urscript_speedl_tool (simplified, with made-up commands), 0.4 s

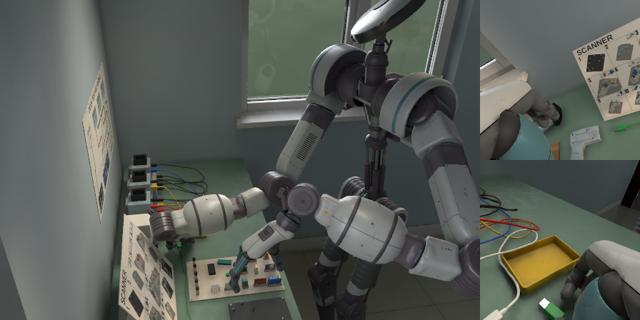R -233 1175 1410, -23 93 28, 83 4 56, 14, tips 24 34 133, 26 82 136, 9 54 93. L 55 859 911, 0 100 0, 89 0 46, 119, tips 21 14 152, 30 -130 154, 6 -130 154. Base. Camera 1911, 0 49 87, 100 -1 0

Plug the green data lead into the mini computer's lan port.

right: speedl(in_tool([0.008, 0.005, 0.023, 0.01, 0.00, -0.02]), a=5)
right: rq_move(226)
right: set_thumb([0.000, 0.000, 0.000])
right: set_index([0.000, 0.000, 0.000])
right: set_middle([0.000, 0.000, 0.000])
left: speedl(in_tool([0.000, 0.000, 0.000, 0.00, 0.00, 0.00]), a=5)
left: rq_move(0)
left: set_thumb([0.000, 0.000, 0.000])
left: set_index([0.000, 0.000, 0.000])
left: set_middle([0.000, 0.000, 0.000])
set_base([0.000, 0.000, 0.000])
